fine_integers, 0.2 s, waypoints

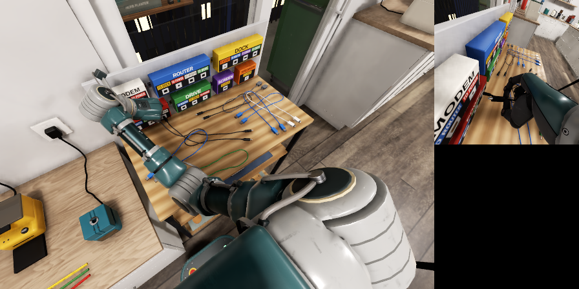R 611 -96 168, 35 -4 -94, -13 -99 -1, 0, tips 16 38 106, 23 52 108, 7 45 62, -11 43 56, -22 42 51. Base. Head -34 57. Camera 111 -40 664, 44 -30 -84, -57 -83 0
61148,-9577,16775,30684,-2064,5508,0,1633,3801,10624,2297,5227,10835,655,4512,6243,-1054,4270,5556,-2195,4182,5091,0,0,0,-6004,10001

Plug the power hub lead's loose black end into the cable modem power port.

60992,-10229,16815,30672,-2201,5490,0,1889,4603,10222,2092,4465,10323,656,4490,6268,-1026,4259,5551,-2128,4106,5124,0,45,43,-5996,9996
